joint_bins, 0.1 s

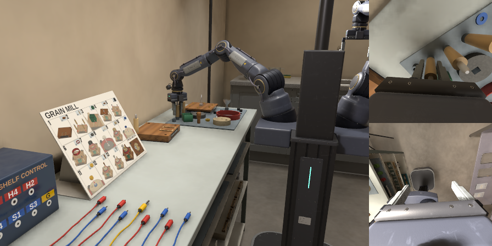R joints -7 9 16 84 -21 95 23, 403 -189 399, 0 0 -100, 0 -100 0, 110. L joints 47 51 -50 60 36 63 -35, 246 735 50, 0 0 -100, 81 -59 0, 32. Torso joints 589. Base. Camera -1403 83 474, 90 33 -27, 35 -94 0

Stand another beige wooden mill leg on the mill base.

128 128 128 128 128 128 128 255 128 128 128 128 128 128 128 26 128 128 128 128
